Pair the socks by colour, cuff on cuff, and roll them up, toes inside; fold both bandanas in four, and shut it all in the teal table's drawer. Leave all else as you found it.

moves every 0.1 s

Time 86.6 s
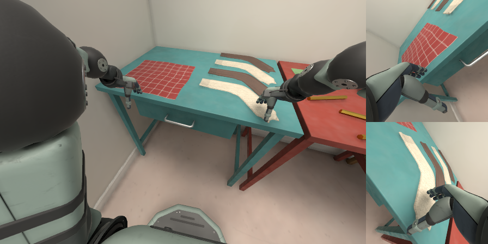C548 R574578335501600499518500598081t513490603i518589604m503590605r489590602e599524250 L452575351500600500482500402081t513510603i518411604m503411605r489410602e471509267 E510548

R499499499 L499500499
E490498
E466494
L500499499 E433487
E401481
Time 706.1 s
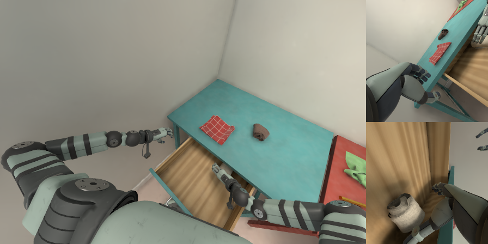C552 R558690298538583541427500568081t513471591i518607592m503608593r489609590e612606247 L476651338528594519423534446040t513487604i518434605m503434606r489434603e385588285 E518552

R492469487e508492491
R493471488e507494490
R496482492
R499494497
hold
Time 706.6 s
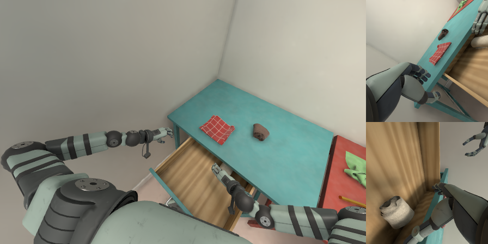C552 R555679294538583541427500568081t513471591i518608592m503608593r489609589e615603243 L476650338528594519423534446040t513487604i518434605m503434606r489434603e385588285 E518552

hold
hold
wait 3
R499500499
hold
hold
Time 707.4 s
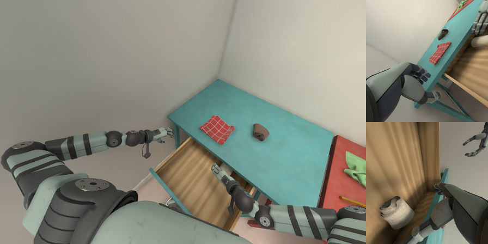C552 R555679293538583541427500568081t513471591i518608592m503608593r489609589e615603243 L476650338528594519423534446040t513487604i518434605m503434606r489434603e385588285 E518552

hold
R505487501499501501500
R509475504498501502500
R509470506497501503500
R509471506496502504500
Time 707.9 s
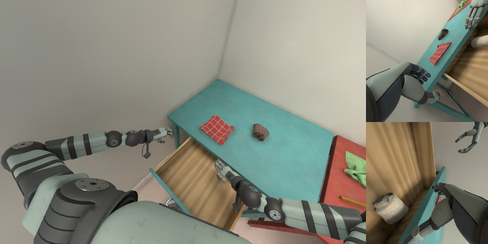C552 R558671295536585538428500569081t513471591i518608592m503608593r489609589e619594242 L476650338528594519423534446040t513487604i518434605m503434606r489434603e385588285 E518552

R509471505496502504500
R511472506497501503500
R516480511
R522489517499499500500
R525493520500498499500
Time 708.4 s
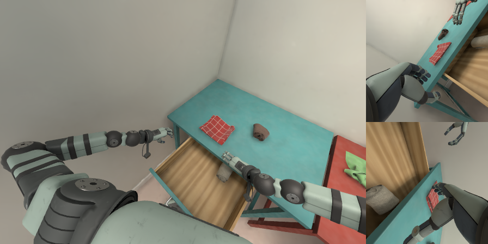C552 R567659303533588534428500569081t513471591i518608591m503608593r489609589e623579238 L476650338528594519423534446040t513487604i518434605m503434606r489434603e385588285 E518552

R525493521501498499500e503492493
R525492521501498500500
R525492520500497500500
R524492520501497499500
R524493520501498499500
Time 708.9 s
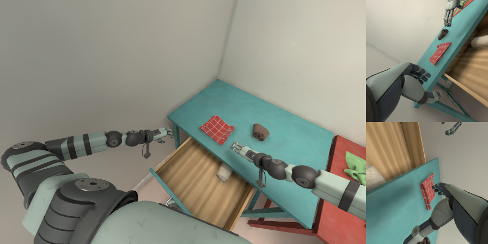C552 R581655315532587537425500566081t513471591i518608591m503608593r489609589e624574235 L476650338528594519423534446040t513487604i518434605m503434606r489434603e385588285 E518552

R524493520501498499500
R524493521501498499500
R524496521501498499500
R525499522
R525501523501499499500
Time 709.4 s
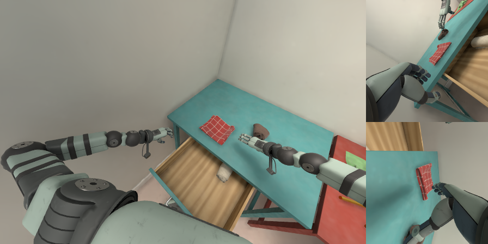C552 R595653327532586539423500563081t513471591i518608591m503608593r489609589e623572239 L476650338528594519423534446040t513487604i518434605m503434606r489434603e385588285 E518552

R524502524502499499500e496505514
R524502523502498499500
R525502522
R525501523501499499500
R524502522501499499500
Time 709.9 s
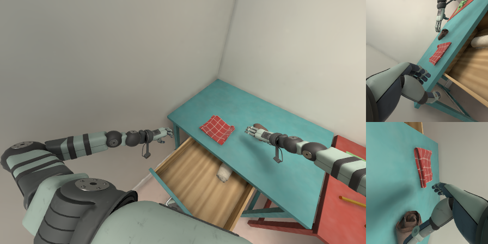C552 R608655340533585542421500561081t513471591i518608591m503608593r489609589e620573247 L476650338528594519423534446040t513487604i518434605m503434606r489434603e385588285 E518552

R524501522501499499500
R522501520502499499500
R513500512
R504500503
R500499499500500500500
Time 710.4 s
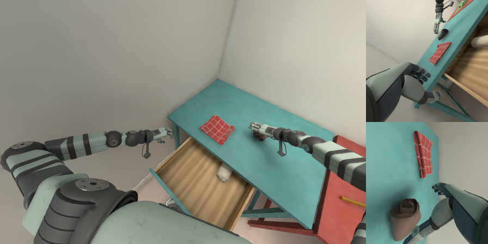C552 R616655348533584544420500560081t513471591i518608591m503608593r489609589e616576254 L476650338528594519423534446040t513487604i518434605m503434606r489434603e385588284 E518552

hold
R500500500
R504507503
R508514507
R510517508
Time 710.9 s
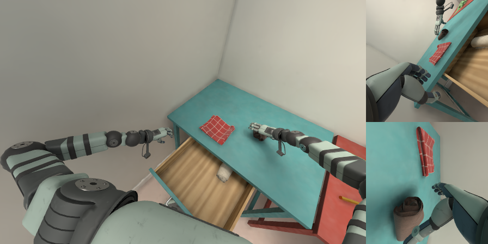C552 R618660350533584544420500560081t513471591i518608591m503608593r489609589e615579257 L476650338528594519423534446040t513487604i518434605m503434606r489434603e385588285 E518552

R510516508
R509516508
R508516508
R507514506
R505511504
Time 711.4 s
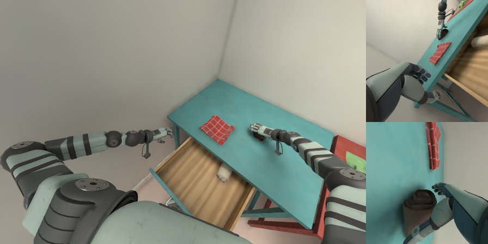C552 R623668354533584544420500560081t513471591i518608591m503608593r489609589e608589264 L476650338528594519423534446040t513487604i518434605m503434606r489434603e385588284 E518552

R504509503
R503508501
R501505500500500500500
hold
R500499499
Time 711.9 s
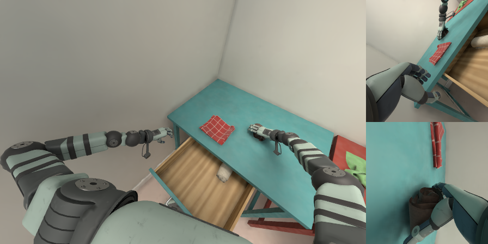C552 R624672356533584544420500560081t513471591i518608591m503608593r489609589e605594266 L476650338528594519423534446040t513487604i518434605m503434606r489434603e385588284 E518552

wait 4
R499498498
hold
hold
hold
Rt500503503i500497503m500497503r500497503
Rt500507505i500494505m500493505r500493505
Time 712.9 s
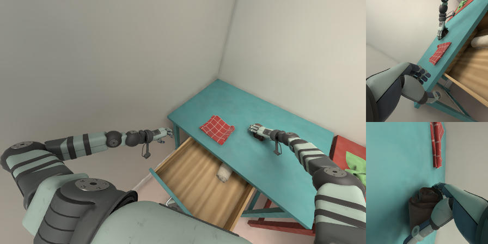C552 R624671356533584544420500560081t513472593i518607593m503607594r489608591e605594266 L476650338528594519423534446040t513487604i518434605m503434606r489434603e385588284 E518552

Rt500510507i500491507m500490507r500490507
Rt500509506i500489507m500489507r500489508
Ri500488507m500488507r500489507
Rt500504503i500488507m500488506r500489506
Rt500504502i500489505m500489504r500489503
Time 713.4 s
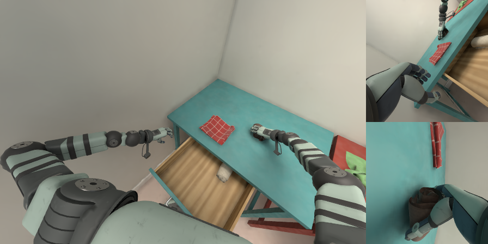C552 R624671356533584544420500560081t513483600i518592602m503592604r489593600e605594266 L476650338528594519423534446040t513487604i518434605m503434606r489434603e385588284 E518552

Rt500505503i500489503m500489502r500489502
Rt500507503i500490501m500490500r500489501
Rt500508503i500491500m500489500r500489500
Rt500510502i500495500m500494500r500490500
Rt500510501i500495500m500495500r500496500
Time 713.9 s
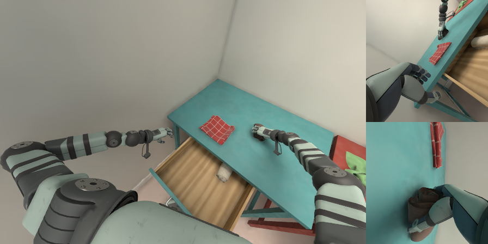C552 R624671356533584544420500560070t513494604i518577605m504576605r489575602e605594266 L476650338528594519423534446040t513487604i518434605m503434606r489434603e385588284 E518552

Rt500509500i500495500m500496500r500497500
Rt500506500
Rt500506500
Rt500503500r500498500
Rt500508501i500496500m500498500r500495500
Rt500512500i500493500m500496499r500493500
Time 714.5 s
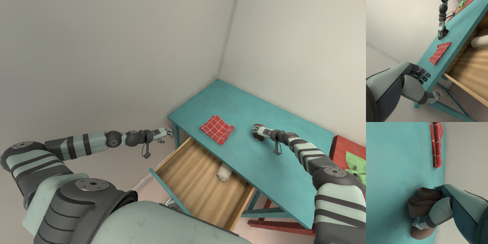C552 R624671356533584544420500560054t513505605i517571605m504572605r489571602e605594266 L476650338528594519423534446040t513487604i518434605m503434606r489434603e385588284 E518552

Rt500513500i500492500m500495499r500494500
Rt500508500m500496500r500495500
Ri500495500m500496501r500494500
Rt500502500m500496501r500493500
Rt500501500i500497500m500496500r500494500
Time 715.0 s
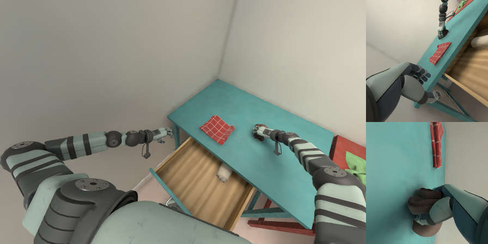C552 R624671356533584544420500560039t513514605i517564605m504565605r489562602e605594266 L476650338528594519423534446040t513487604i518434605m503434606r489434603e385588284 E518552

Ri500497500m500497500r500495500
Rm500497500r500496500
hold
Ri500498500r500497500
Rm500499500
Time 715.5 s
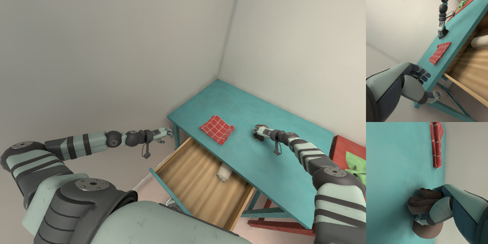C552 R624671356533584544420500560037t513513605i517562605m504562605r489557602e605594266 L476650338528594519423534446040t513487604i518434605m503434606r489434603e385588284 E518552

hold
Ri500498500m500499500
hold
Rt500502500r500499500
Rm500499500r500498500
hold
Ri500498500
Rm500499500
Rt500503500
hold
Ri500498500m500499500r500498500
hold
Ri500497500
Rt500503500m500499500
hold
Rr501498499
Rt500504499i500497499m500498499
R499496498
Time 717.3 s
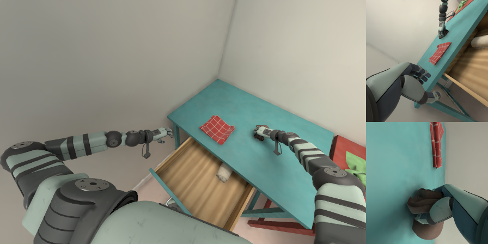C552 R624671356533584544420500560031t512515605i517559606m504559605r490553602e605594266 L476650338528594519423534446040t513487604i518434605m503434606r489434603e385588284 E518552

R498490498m500498500r500498500
R497485497
R496485496
R491484494
R481483491500499500500e513482489
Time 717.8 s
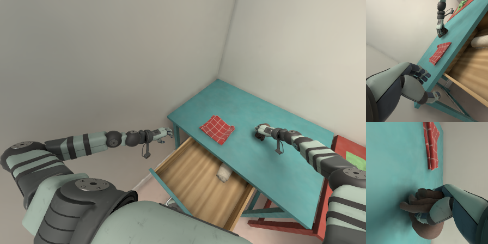C552 R623666355533584544420500560028t513517604i517557605m504557605r490552602e610586263 L476650338528594519423534446040t513487604i518434605m503434606r489434603e385588284 E518552

R474482488e514482486
R473482487
R474482487
R473482487
R471486488
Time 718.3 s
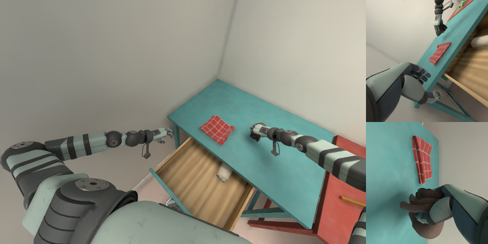C552 R607655348532584544420500559028t513517604i517557605m504557605r490552602e616575255 L476650338528594519423534446040t513487604i518434605m503434606r489434603e385588285 E518552

R468494489500501500500
R466499490
R465501490
R465501489500500500500e499502502
R466500489500501500500e498503504
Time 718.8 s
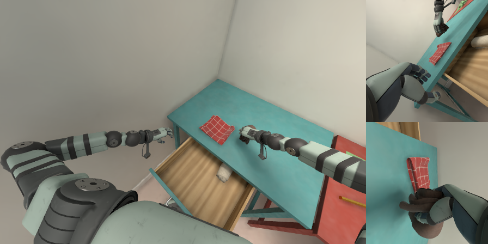C552 R589654342533584544420500560028t513517604i517557605m504557605r490552602e617573254 L476650338528594519423534446040t513487604i518434605m503434606r489434603e385588284 E518552

R465500489e497503506
R465500489
R465501489500501500500
R465500490
R465500489
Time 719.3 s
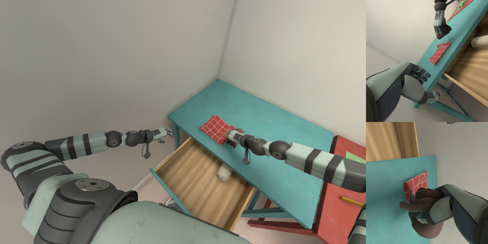C552 R570655337534584543421500562028t513517604i517557605m504557605r490552602e614574258 L476650338528594519423534446040t513487604i518434605m503434606r489434603e385588285 E518552

R465500489
R466500489500501500500
R465500489e487505517
R465501489501501500500e485507517
R466501489e484506518
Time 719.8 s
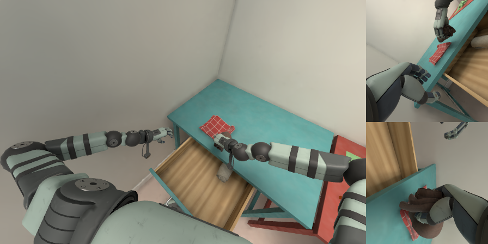C552 R551655331535583543422500563028t513517604i517557605m504557605r490552602e608575267 L476650338528594519423534446040t513487604i518434605m503434606r489434603e385588285 E518552

R465500489500501499500e480504522
R465500488e477504522
R468505491e479510519
R473514495e479515516
R477521497e480518514
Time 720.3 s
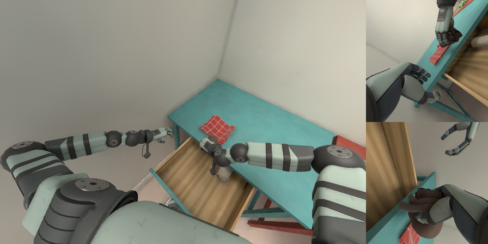C552 R533658327536583543423501563028t513517604i517557605m504557605r490552602e597580277 L477650338528594519423534446040t513487604i518434605m503434606r489434603e386588285 E518552

R478522498
R478522498
R477522497
R477521497
R478522497
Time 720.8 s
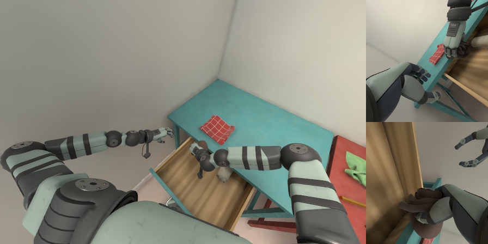C552 R521670326536583543423501563028t513517604i517557605m504557605r490552602e584590283 L477650338528594519423534446040t513487604i518434605m503434606r489434603e386588284 E518552

R482524499e479519504
R490528502
R497531504
R499531505
R498531504
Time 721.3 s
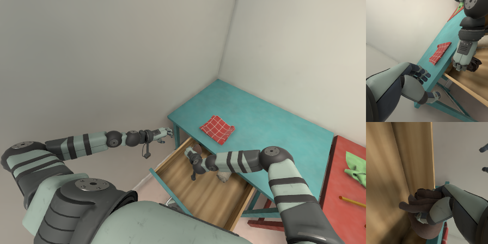C552 R515687328536583543423501564028t513517604i517557605m504557605r490552602e574599285 L477650338528594519423534446040t513487604i518434605m503434606r489434603e386588284 E518552

R497530504e484520497
R498523503
R500510501
R501501499
hold
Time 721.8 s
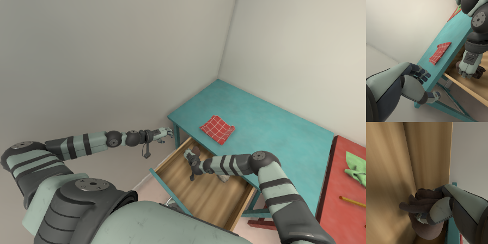C552 R514696330536583543423501563028t513517604i517557605m504557605r490552602e569605284 L477650338528594519423534446040t513487604i518434605m503434606r489434603e386588284 E518552

hold
hold
hold
R501500500
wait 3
R504506500501501501500
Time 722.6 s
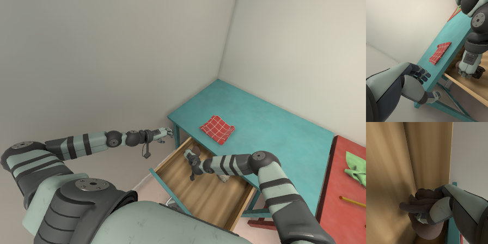C552 R515696330536583543423501563028t513517604i517557605m504557605r490552602e569605284 L477650338528594519423534446040t513487604i518434605m503434606r489434603e386588284 E518552

R508513502
R509515503
R509514502
R511511499
R512507495
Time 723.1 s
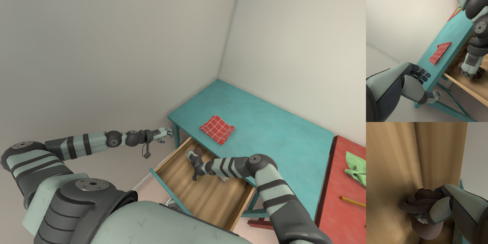C552 R519704331536583543423500564028t513517604i517557605m504557605r490552602e568608282 L477650338528594519423534446040t513487604i518434605m503434606r489434603e386588284 E518552

R514505494
R514504494
R514504494
R514505494e508502496
R514505494e508504495
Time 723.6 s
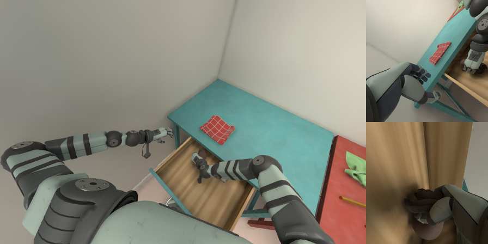C552 R527707328536583543423500564028t513517604i517557605m504557605r490552602e571609281 L477650338528594519423534446040t513487604i518434605m503434606r489434603e386588284 E518552

R514505494
R515503498501501500500
R515501503
R515500506501502500500
R515500507
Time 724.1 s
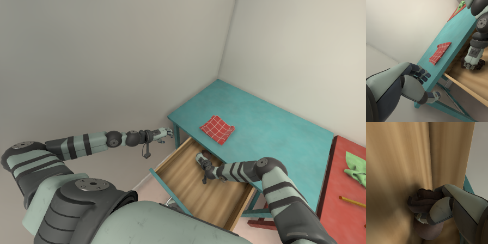C552 R534709328536583543424499565027t513517604i517557605m504557605r490552602e575609280 L477651338528594519423534446040t513487604i518434605m503434606r489434603e386588285 E518552

R515501506500502500500
R515501506500502499500
R515500506501502499500
R514500505
R509500503
